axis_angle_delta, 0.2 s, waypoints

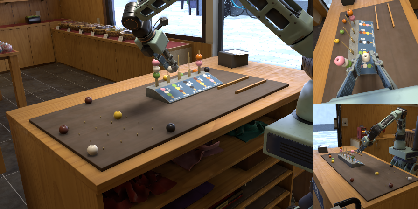R 593 55 150, 15 -66 -73, -98 -21 -1, 26. Base. Camera -357 881 468, 73 -58 -35, -63 -77 -5

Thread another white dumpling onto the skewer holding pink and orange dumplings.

position: -0.5 -5.0 1.7; rotation: -0.01 0.22 -0.98 2.5; gripper: 2.2
base: 0.0 0.0 0.0
